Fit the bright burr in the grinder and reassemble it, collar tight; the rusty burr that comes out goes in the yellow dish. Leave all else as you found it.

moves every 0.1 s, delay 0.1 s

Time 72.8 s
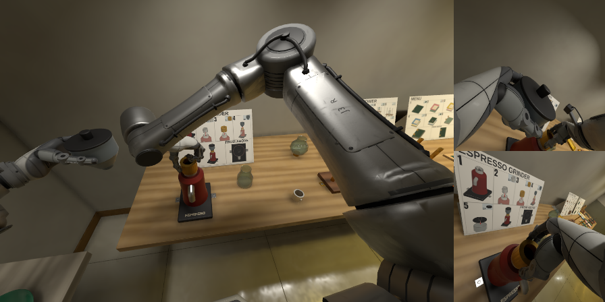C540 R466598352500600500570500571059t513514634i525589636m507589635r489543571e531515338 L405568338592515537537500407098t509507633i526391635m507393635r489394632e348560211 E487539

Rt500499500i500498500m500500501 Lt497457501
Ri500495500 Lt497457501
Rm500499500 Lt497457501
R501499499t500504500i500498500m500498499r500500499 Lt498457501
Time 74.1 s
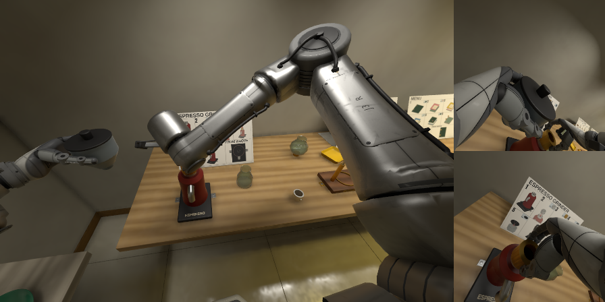C540 R465598352501600500491500600052t513516634i526583635m506584635r489544564e548514341 L405568339592515537537500407098t509507633i526391635m507393635r489394632e347561211 E487539

R502499499500448501500t501523496i499489498m500491498 Lt498457501
R502499499500448501500t501521497i499490499r500501498e542506498 Lt498457501
R502499499499448501500t501521497 Lt498457501
R502499499499452501500t501523496i498488498r500501499 Lt498457501
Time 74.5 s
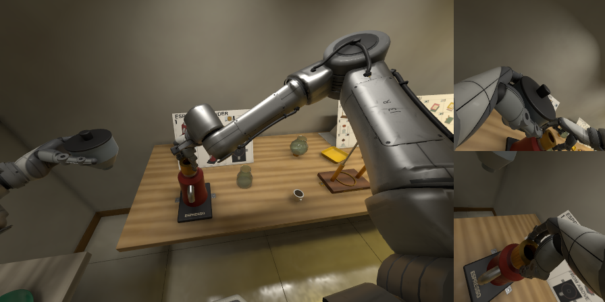C540 R465598352501600501424501565053t513516634i526584635m506585635r489545561e567517342 L405569338592515537537500407098t509507633i526391635m507393635r489394632e347561211 E487539

R501499499499462501500t501526495i498486498m500488497r500501499e500477491 Lt498457501
R501499499499471501500t501527494i498485497m500487497e485468488 Lt498457501
R501499500500475501500t501529494i498484498m500486497e484476491 Lt498457501
R501499501500475500500t501530494e496505503 Lt498457501
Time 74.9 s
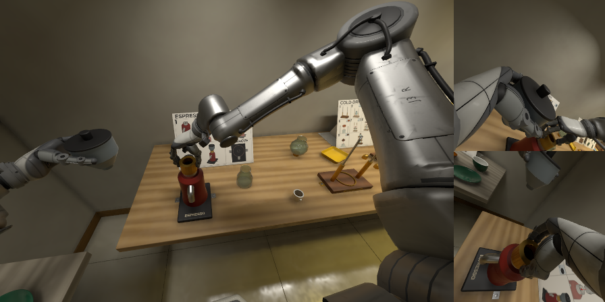C540 R465598352500600500401500516052t513516634i526584635m506585635r489546560e569508338 L405569338592515537537500407098t509507633i526391635m507393635r489394632e347560211 E487539

R501499500500471500500t501530494e509544518 Lt498457501
R501499500500468500500t501529494i499485497e513566523 Lt498457501
R502499500499465500500t501527495i499487498m501489498 Lt498457501
R501499500499458499500t500525496i498488498m501490498 Lt498457501
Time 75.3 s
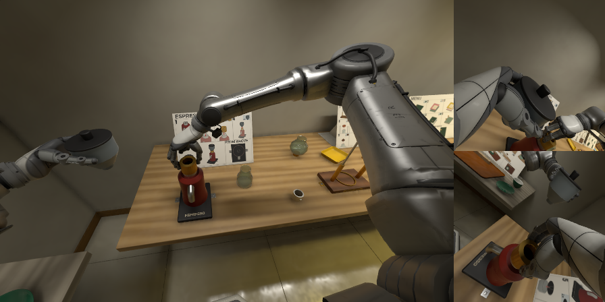C540 R465598352500600501404500472052t513516634i526584636m506584635r489546560e571521342 L405569339592515537537500407098t509507633i526391635m507393635r489394632e347561211 E487539

R501499499500451499500t500522496 Lt498457501
R501499499499448500500t500521496i498488498 Lt498457501
R501499499499448499500t500521496e448521504 Lt498457501
R501499499500448499500t500522496 Lt498457501
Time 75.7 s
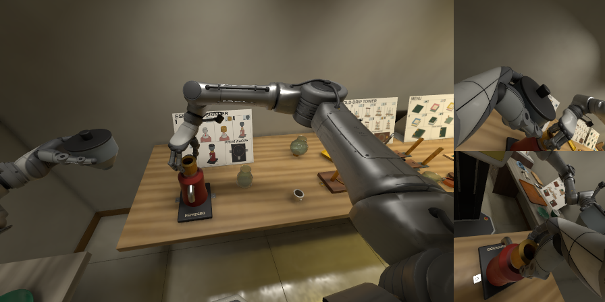C540 R465597352499600500447500415053t513516634i526584636m507585636r489546560e561539347 L405569338592515537537500407098t509507633i526391635m507393635r489394632e347561211 E487539

R501499499500453499500t500516498i499491499m500492498e448502496 Lt498457501
R501499499500472498500t500505500i499497500m500498500 Lt498457501
R501499499501490498500t500499500i500501500m500501500 Lt498457501
Lt498457501
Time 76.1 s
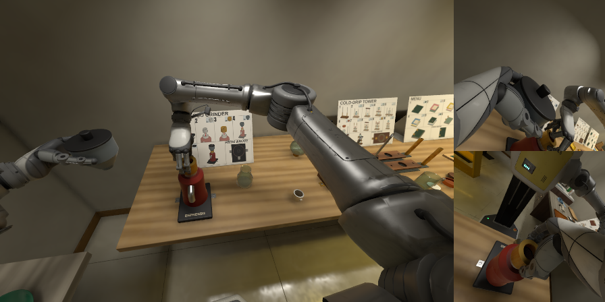C540 R465598352499600500498500400054t513515634i526585636m507585636r489546560e543541347 L405569338592515537537500407098t509507633i526391635m507393635r489394632e348561211 E487539

Ri500501500m500501500 Lt498457501
Rt500499500i500501500m500501500 Lt498457501
Rt500497500i500503500m500503500 Lt498457501
Rt499495500i499506500m500505500r500499504 Lt498457501
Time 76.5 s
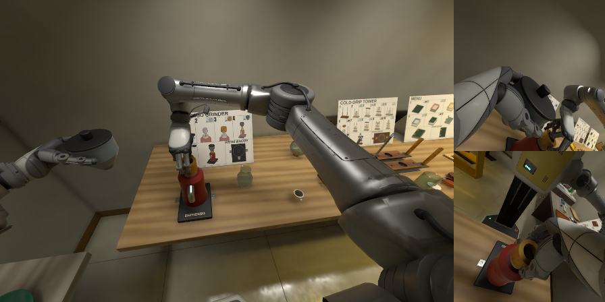C540 R465598352500600500499500400058t512513634i527587636m507587636r489546560e542541347 L405569338592515537537500407098t509507633i526391635m507393635r489394632e348561211 E487539

R502499499t500497500i499504500m500503500r500499506 Lt498457501
Rt500499500r500499506 Lt498457501
R502499499500505500500t500499500i500502500m500502500r500499506 Lt498457501
R501499499500524500500t500497500i500503500m500504500r500499505e520498502 Lt498457501
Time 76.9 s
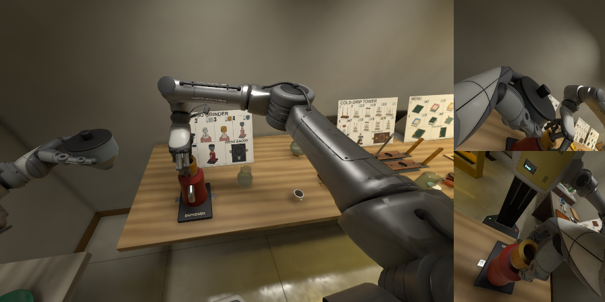C540 R465598352500600500498500400065t512510634i526591636m507591636r489545566e542541347 L405569338592515537537500407098t509507633i526391635m507393635r489394632e348561211 E487539

R502499499500542500500r500499504 Lt498457501
R503499500500550501500e549488500 Lt498457501r500506501
R503499500500552502500 Lt498457501
R502498499500552501500e543474493 Lt498457501
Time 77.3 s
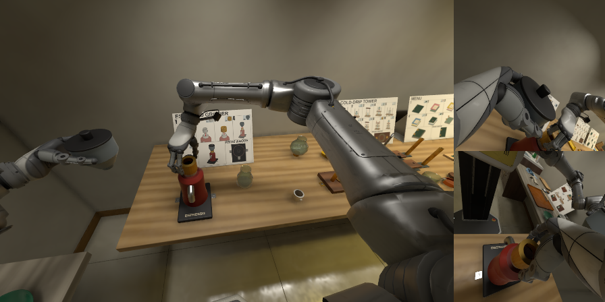C540 R465598352501600501440501420071t511507634i526594636m507595636r489544571e556537347 L405569338592515537537500407098t509507633i525391635m507393635r489394632e347561211 E487539

R501498498500550501500 Lt498457501r501506501
R501499498500545502500e521457486 Lt498457501
R501499499501539502500 Lt498457501
R501498499501536502500e491443479 Lt498457501
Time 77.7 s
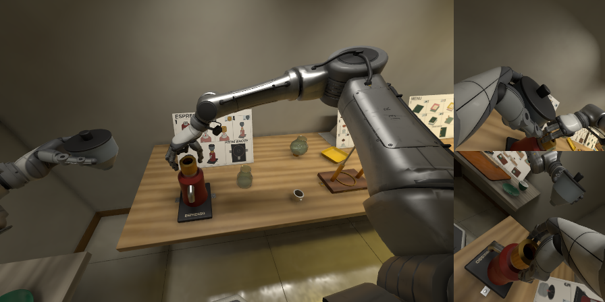C540 R465598353501600500402501478071t511507634i526594636m507595636r489544571e570522343 L405569338592515537537500407098t509507633i525391635m507393635r489394632e347561211 E487539

R502498498500531502500e491459484 Lt498457501
R503499496500527501500e505498498 Lt498457501
R502500497500526501500e516528510 Lt498457501
R502500500501530501500 Lt498457501
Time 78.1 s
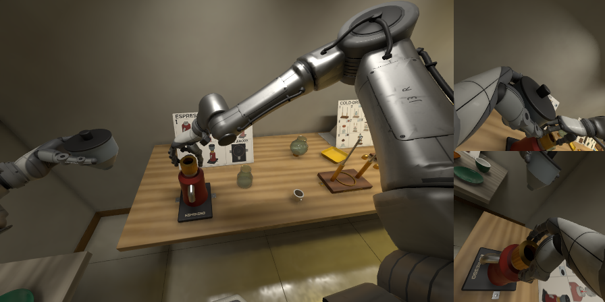C540 R466597352501600500403501523071t511507634i526594636m507595636r489544571e569508338 L405569339592515537537500407098t509507633i525391635m507393635r489394632e348560211 E487539

R502500500501540501500 Lt498457501
R500499499501548501500 Lt498457501
R499499498501551500500e466504506 Lt498457501
R500500498500552499500 Lt498457501
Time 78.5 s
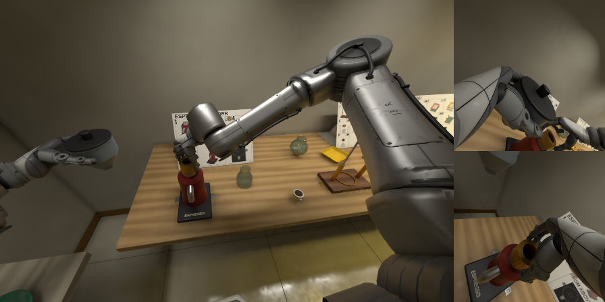C540 R465597352499600499435500576071t511507634i526594636m507595636r489544571e569519342 L405568338592515537537500407098t509507633i525391635m507393635r489394632e347560211 E487539

R501499499500552499500e449492499 Lt498457501
R502499500501552499500 Lt498457501
R501499499501552499500e446494494 Lt498457501
R501499498500552498500t500503500i500499500m500497500 Lt498457501
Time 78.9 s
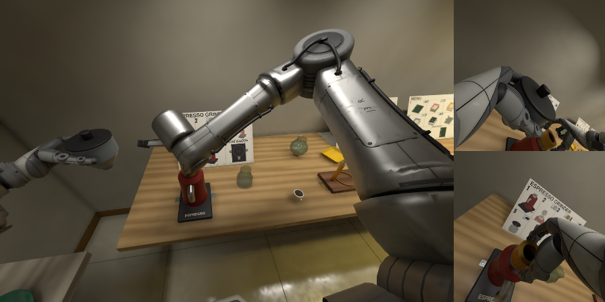C540 R465597352498600499507501600071t511507634i526594636m507595636r489544571e551516342 L405569338592515537537500407098t509507633i525391635m507393635r489394632e347561211 E487539

R501499498500551498500t501505500i500496500m500495500 Lt498457501
R501499498500543498500m500495500e461503492 Lt498457501
R502499497500524498500t501503500i500496500 Lt498457501
Rt500506500m500497500 Lt498457501
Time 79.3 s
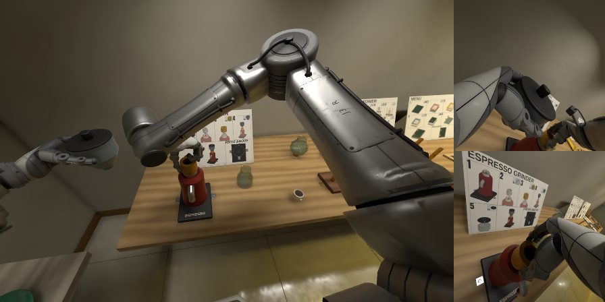C540 R465597352498600500568501573063t512512634i526591636m507590636r489544571e533516339 L405569338592515537537500407098t509507633i525391635m507393635r489394632e348561211 E487539

R502499498t500499500i500500499m500499500 Lt498457501
Rt500499500i500499500 Lt498457501
Rt500499500i500498500m500497500 Lt498457501
Ri500495500m500494500 Lt498457501
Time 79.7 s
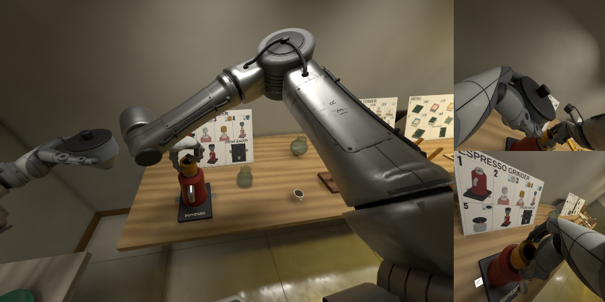C540 R465597352500600500570500572060t512512634i526589635m507589636r489544571e531516338 L405569338592515537537500407098t509507633i525391635m507393635r489394632e347561211 E487539

Ri500495500 Lt498457501
Ri500495500m500500499 Lt498457501
Rt500507500i500498500m500496499 Lt498457501
Rt501521498i499492499m500490498r500500497 Lt498457501
Rt503533493i498485497m499483496 Lt498457501
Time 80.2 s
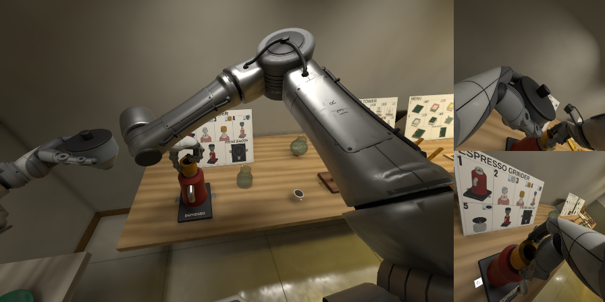C540 R466597352500600500570500572056t512513634i526585636m507586635r489544571e531516338 L405569338592515537537500407098t509507633i525391635m507393635r489394632e347561211 E487539

Rt503536491i498482497m499481495r500500497 Lt498457501
R501499500500492500500t503537490i498479496m499479494r500500497 Lt498457501
R501499500500472500500t503535491i498480496r500500497 Lt498457501
R502499500500455500500t502532492i499482497m500481495r500500497 Lt498457501
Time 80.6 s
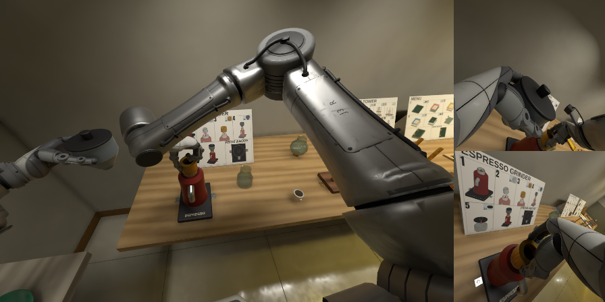C540 R466597352500600500566500575052t513516634i525584635m506584635r489544567e532516339 L405569338592515537537500407098t509507633i525391635m507393635r489394632e348561211 E487539

R502499500500449501500t502529494i499485498m500484496r500501497e543501508 Lt498457501
R501499499500449501500t501525495i499488498m500487496r500501497 Lt498457501
R501499499500449501500t501522496i499490498m500489497r500501497e550507506 Lt498457501
R501499499500449501500t500519498i499491499m500490498 Lt498457501
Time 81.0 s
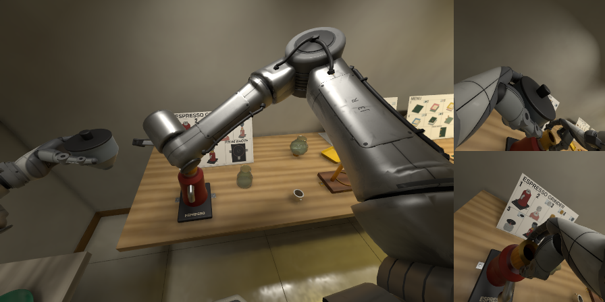C540 R465597352500600500501500600052t513515634i525583635m506584635r489545563e548516342 L405568338592515537537500407098t509507633i525391635m507393635r489394632e347561211 E487539

R501499499500448501500t500518498r500501498e548509501 Lt498457501
R502499499499448501500t500521497i499490499 Lt498457501
R502500498499448501500t501524496i499489498m500488497r500501499 Lt498457501
R502500499499452501500t501525496i499488498e517489493 Lt498457501
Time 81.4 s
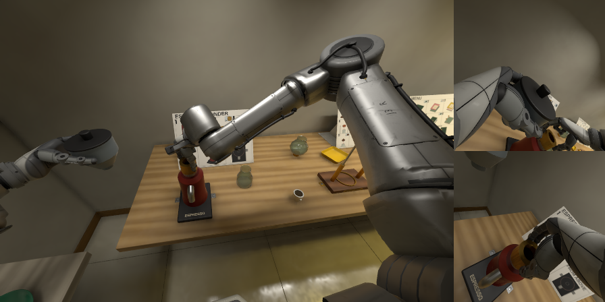C540 R465597352501600500423501564053t513515634i525584636m506584636r489546560e571519342 L405569338592515537537500407098t509507633i525391635m507393635r489394632e347560211 E487539

R502500499499461501500t501526495i499487498m500486496e499473490 Lt498457501
R502500499499469501500t501527495i499486498 Lt498457501
R502499500500473500500t500527495e486481494 Lt498457501
R501499500500472500500t500527495e498516507 Lt498457501
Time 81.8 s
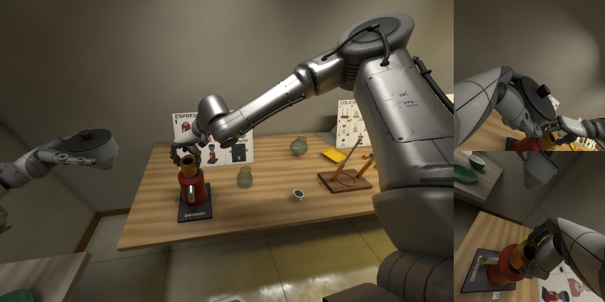C540 R465597352500600500402500518052t513515634i525584635m506584635r489546560e570510338 L405569338592515537537500407098t509507633i525391635m507393635r489394632e347561211 E487539

R501499500500468500500t500527495e508552519 Lt498457501
R502499500499466500500t500527495i499487498 Lt498457501
R502499500499461499500t500526495i499488498m500487497 Lt498457501
R502499499500454499500t500525496 Lt498457501i498519503
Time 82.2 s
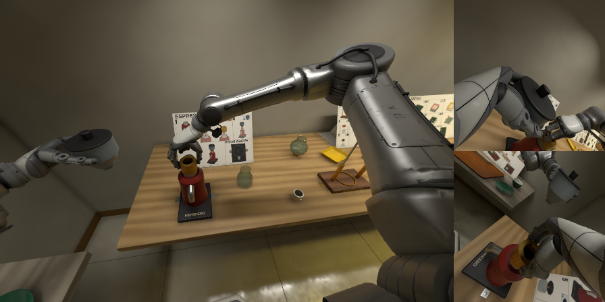C540 R465597352500600501404500472052t513515634i526584636m507584635r489546560e571523343 L405569338592515537537500407098t509507633i525391635m507393635r489394632e347561211 E487539

R502499499499449500500t499524496 Lt498457501
R501499500499448499500t499523496e451526506 Lt498457501
R501499500500448499500t499523496 Lt498457501
R501499499500448499500t499522496i499488498m500487497e442508498 Lt498457501
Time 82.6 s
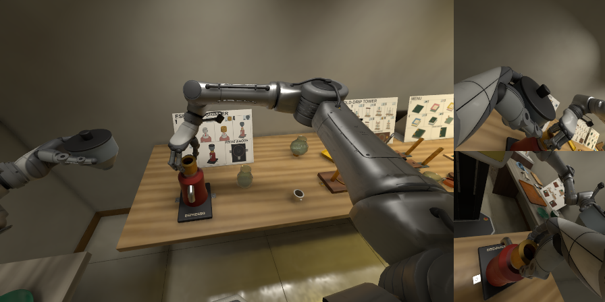C540 R465597352499600500447500415052t513516634i526584636m507584636r489546560e558539347 L405569338592515537537500407098t509507633i525391635m507393635r489394632e347561211 E487539

R502499500500462498500t499510499i499494500m500494499 Lt498457501
R501499500501482498500t500501500i500501500m500501500e477497496 Lt498457501
Rt500499500 Lt498457501
Ri500501500 Lt498457501
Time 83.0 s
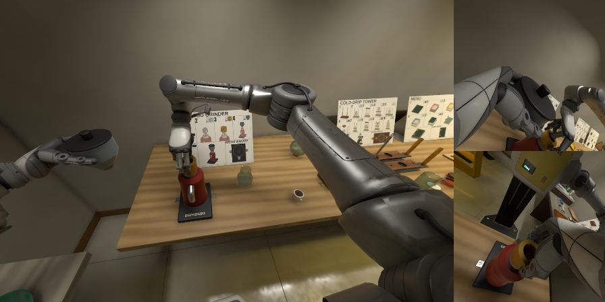C540 R466597352499600500499500400054t513515634i526585636m507585636r489546560e543541347 L405569338592515537537500407098t509507633i525391635m507393635r489394632e348561211 E487539

Rt500499500m500501500 Lt498457501
Rt500499500i500501500 Lt498457501i499519503
Rt499495500i500505500m500505500r500500501 Lt497457501
Rt499497500i499506500r500498505 Lt497457501
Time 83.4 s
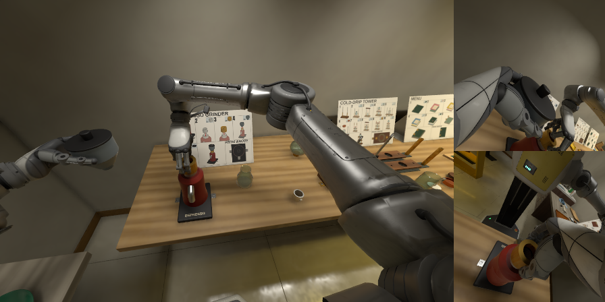C540 R465597352500600500499500400057t512513634i526587636m507587636r489546560e542540347 L405569338592515537537500407098t509507633i525391635m507393635r489394632e348561211 E487539

Ri499504500r500497507 Lt497457501
Rr500498507 Lt497457500
R502499499500514500500t500497500i500503500m500504500r500499506 Lt497457500
R502499499500535500500r500500504e531496503 Lt497457501
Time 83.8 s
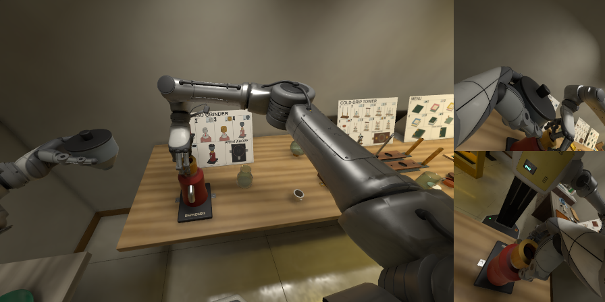C540 R465597352500600500499500400065t512510634i525592636m507591636r489543567e542540346 L405569338592515537537500407098t509506633i525391635m507393635r489394632e348561211 E487539

R503499499500548500500 Lt497457500
R503498499500551501500e547485499 Lt497457500
R502499499500552502500 Lt497457500
R501498499500552502500e538469491 Lt497457500
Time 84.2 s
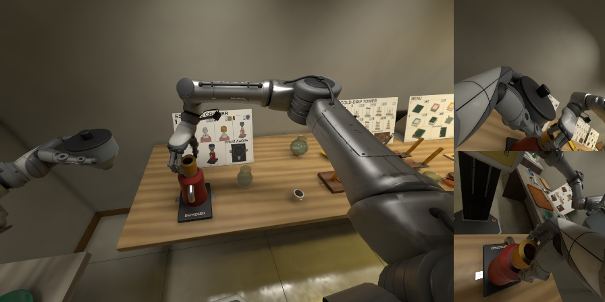C540 R465597352501600501441501420071t512508634i526595636m507595636r489543571e559536347 L405569338592515537537500407098t509506633i525391635m507393635r489394632e347561210 E487539

R501499498500547502500 Lt497457500
R501498498500540502500e512457486 Lt497457500
R501498499500535502500 Lt497457500
R502498499501532501500 Lt497457500r502506501
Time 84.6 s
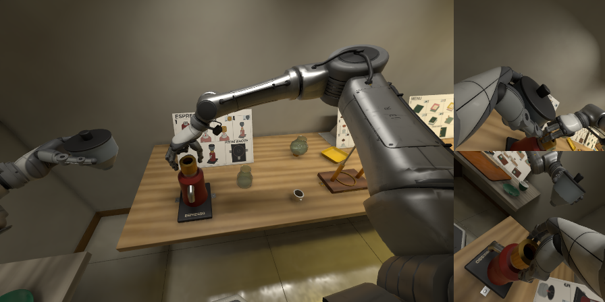C540 R465597352501600500403501477071t511507634i526595636m507595636r489543571e570519342 L405569338592515537537500407098t509506633i525391635m507393635r489394632e347561211 E487539

R502499497501529501500e497475489 Lt497457500
R502499496500527501500e511513504 Lt497457500
R502500498500528501500e516533512 Lt497457500r501506501
R502500500500535501500 Lt497457500
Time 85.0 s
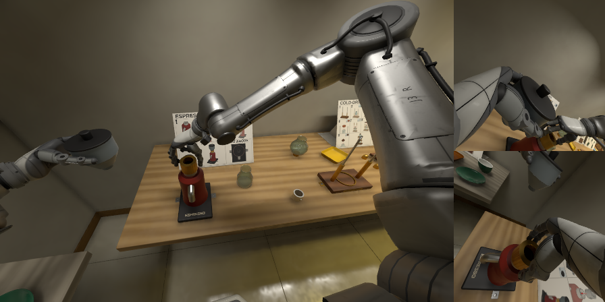C540 R466597352501600500402501521071t511507634i526595636m507595636r489543571e571510339 L405569339592515537537500407098t509506633i525391635m507393635r489393632e348561211 E487539

R501500500501544501500 Lt497457500
R500499499501550501500 Lt497457500
R499499498501552500500e461498504 Lt497457500
R500499498501552500500 Lt497457500
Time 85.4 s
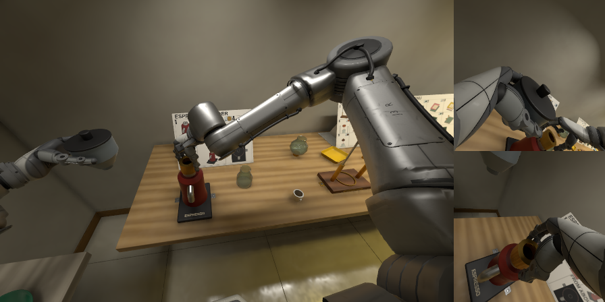C540 R465597352500600499433501575071t511507634i526595636m507595636r489543571e568519342 L405569338592515537537500407098t509506633i525391635m507393635r489393632e347561211 E487539

R501499499501552499500 Lt497457500
R501499499501552499500e445492495 Lt497457500
R501499499501552498500i500501500m500499500 Lt497457500
R501499498500552498500t501503500i500497500m500496500 Lt497457500
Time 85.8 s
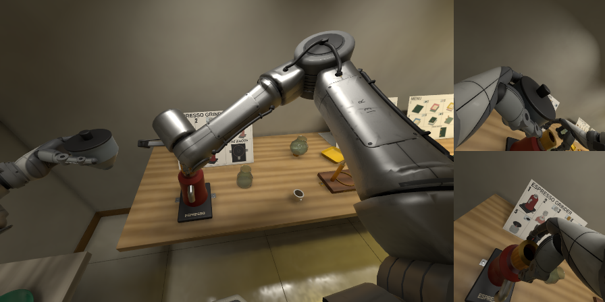C540 R465597352498600499506501600071t511507634i526595636m507595636r489543571e548516342 L405569338592515537537500407098t509506633i525391635m507393635r489393632e347561211 E487539

R501499498500551498500t501504500m500495500e453498489 Lt497457500
R501499498500536498500i500497500m500495500e465494489 Lt497457500
R501498497500515499500t501503500i500496500 Lt497457500
R502498498500503499500t500506500i500498500m500497499 Lt497457500
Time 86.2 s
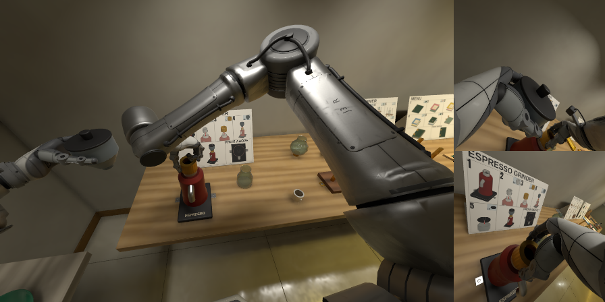C540 R466597352499600500568501574064t512511634i526592636m507590636r489543571e532515338 L405569338592515537537500407098t509506633i525391635m507393635r489393632e348561211 E487539

Rt500499500i500501500m500500499 Lt497457500
Rt500501500i500498500m500499500 Lt497457500
Rt500499500i500494500m500497501 Lt497457500
Ri500491500m500495500 Lt497457500
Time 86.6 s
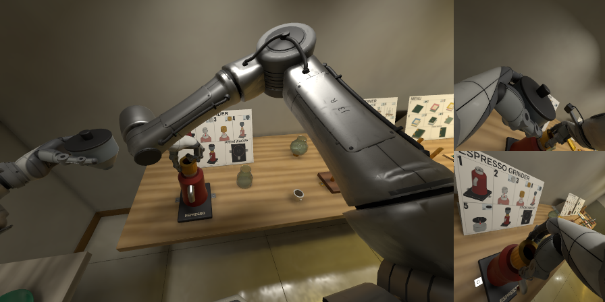C540 R465597352500600500570500572061t512512634i526590636m507588635r489543571e530514338 L405569338592515537537500407098t509506633i525391635m507393635r489393632e347561211 E487539

Ri500495500m500495500 Lt497457500i499520503
Rt500505499i500498499m500497499 Lt497457500
Rt501517498i499493499m500492498r500500498 Lt497457500
Rt502530494i498486497m500486496r500500497 Lt497457500i499519503
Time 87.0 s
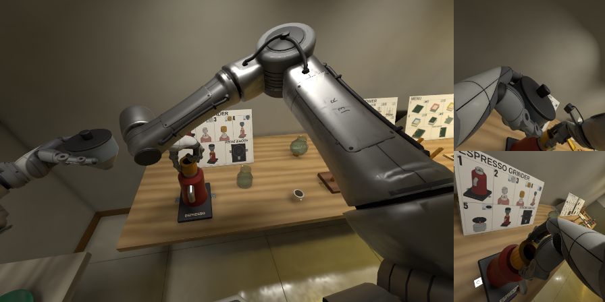C540 R466597352500600500570500572056t512513634i526585636m507585636r489543571e530514337 L405569338592515537537500407098t509506633i525391635m507393635r489393632e347561211 E487539

R501499499t503537491i498481496m499482494r500500497 Lt497457500
Rt503535491r500500497 Lt497457500
R501499500500485500500t503537490i498479496m499480494r500500497 Lt497457500
R501499500500464500500t503537490r500500497 Lt497457500
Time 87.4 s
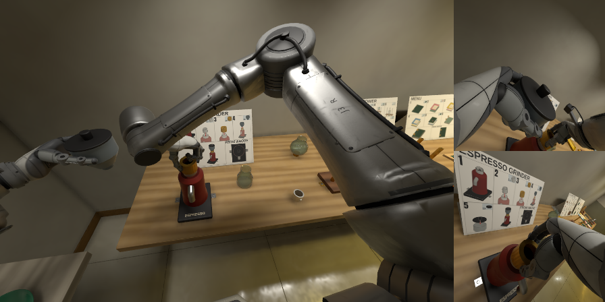C540 R465597352500600500570500572052t513516634i526584635m506584635r489543568e530514338 L405569338592515537537500407098t509506633i526391635m507393635r489393632e348561211 E487539

R502499500500451501500t503537490r500501497e538497507 Lt497457500
R502499499500448501500t503537490r500501497 Lt497457500
R501499499500448501500t502537490i499481496m500482495r500501497 Lt497457500
R501499499500448501500t502535491e550509506 Lt497457500
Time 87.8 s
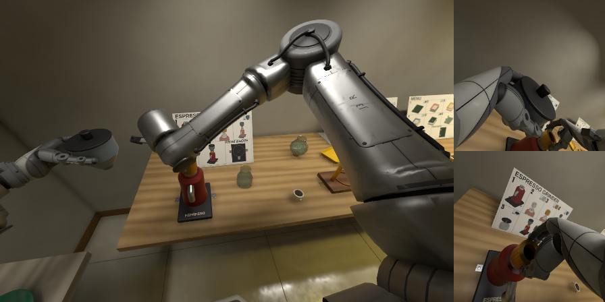C540 R465597352500600500512500599051t513516634i525583635m506583635r489544563e545514341 L405569338592515537537500407098t509506633i526391635m507393635r489393632e347561211 E487539

R501499499500448501500t502534492i499482497m500483496r500501498 Lt497457500
R501499499500448501500t502534492e547510501 Lt497457500
R502499499500448501500t501533492i498483497r500502499 Lt497457500
R502499499499449501500t501532493m500484496e526495494 Lt497457500
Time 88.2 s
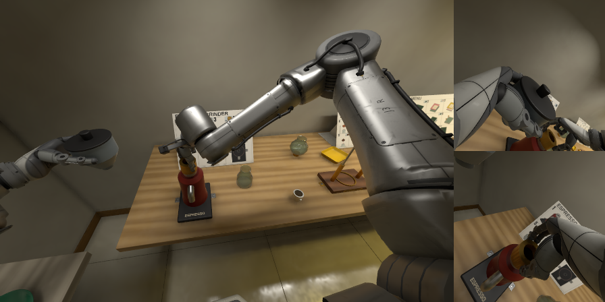C540 R465597352501600500439501579052t513516634i526583635m506584635r489545561e565517342 L405569338592515537537500407098t509506633i526391635m507393635r489393632e347561211 E487539

R502500499499456501500t501531493i498484497e510483492 Lt497457500
R502499499499466501500t501530493e494473490 Lt497457500
R502499499499473501500t501530493 Lt497457500
R501499500500475501500t501531493i498483497 Lt497457500
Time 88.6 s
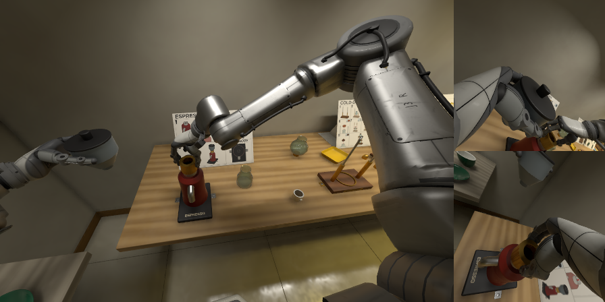C540 R465597352501600500403501525052t513516634i526584635m506584635r489547560e570510338 L405569338592515537537500407098t509506633i526391635m507393635r489393632e347561211 E487539

R501499500500473500500t501532493m500483495e500521509 Lt497457500
R501499499500469500500t501533493e513559522 Lt497457500
R502499500499465500500t501533492 Lt497457500
R502499500499460500500t501533492 Lt497457500
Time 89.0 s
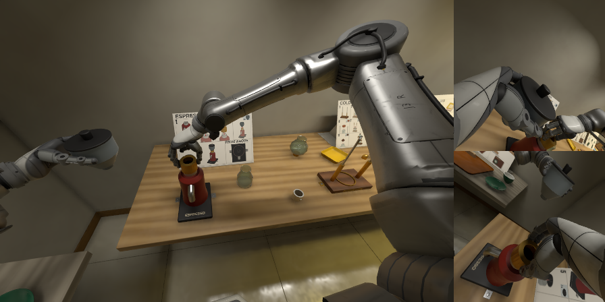C540 R465597352500600501401500484052t513515634i525583635m507583635r489547560e571517342 L405568339592515537537500407098t509506633i526391635m507393635r489393632e347560211 E487539

R501499499500454499500t501532492 Lt497457500
R501499499500449499500t501534492i498481496m500482495 Lt497457500
R501499500499448499500t501534492e451526506 Lt497457500
R501499500499448499500t501534492 Lt497457500
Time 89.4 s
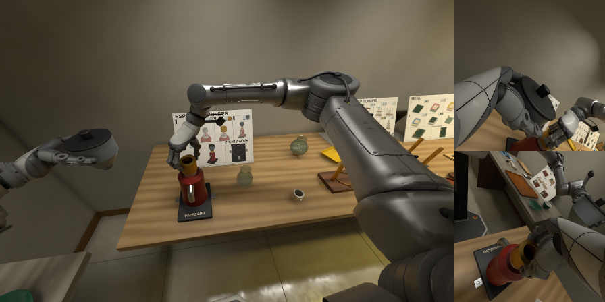C540 R465597352499600501433501426052t513516634i526584635m507584635r489547560e562536347 L405568338592515537537500407098t509506633i526391635m507393635r489393632e347560211 E487539

R501499499500448499500t500533492i498482497e442508498 Lt497457500
R502498499500464499500t500533492m499483495e458497496 Lt497457500
R502497499500485498500t500532492 Lt497457500
R502495499t500532493i498483497 Lt497457500
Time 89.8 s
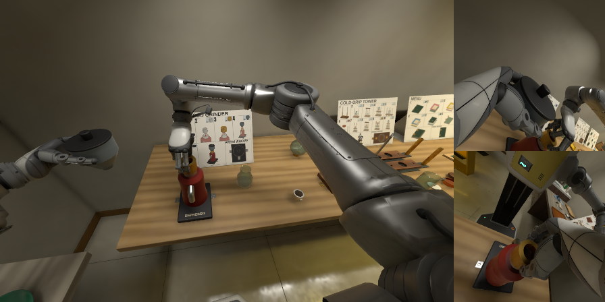C540 R466597352498600500496499400052t513516634i526584635m507584635r489547560e544540347 L405569338592515537537500407098t509506633i526391635m507393635r489393632e348561211 E487539

R502495500t500532493 Lt497457500
R501496499t500532493 Lt497457500
Rt500531493 Lt497457500
Rt500531493m500484496 Lt497457500
